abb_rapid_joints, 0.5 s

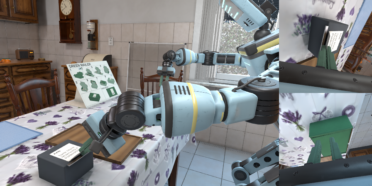R joints 115 37 -84 78 -73 72 -48, 615 -148 148, 4 49 -87, -100 8 0, 22. L joints 93 66 -63 50 -74 45 -125, 647 653 98, 71 -8 -70, 70 -6 71, 0. Torso joints 369. Base. Camera 333 1073 394, 33 -91 -24, -94 -35 3
T_ROB_R: MoveAbsJ [115.3,36.9,-83.6,78.0,-73.0,72.1,-47.6], vmax, fine, tool0;
T_ROB_R: g_MoveTo 22.4;
T_ROB_L: MoveAbsJ [93.1,66.3,-63.1,50.1,-74.3,45.3,-125.3], vmax, fine, tool0;
T_ROB_L: g_MoveTo 0.3;
Set_torso [369.2];
Set_base [0.0,0.0,0.0];

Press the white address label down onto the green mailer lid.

T_ROB_R: MoveAbsJ [115.3,36.9,-83.6,77.9,-72.9,72.2,-47.7], vmax, fine, tool0;
T_ROB_L: MoveAbsJ [98.8,73.4,-62.5,60.1,-79.1,52.4,-117.3], vmax, fine, tool0;
T_ROB_L: g_MoveTo 0.0;
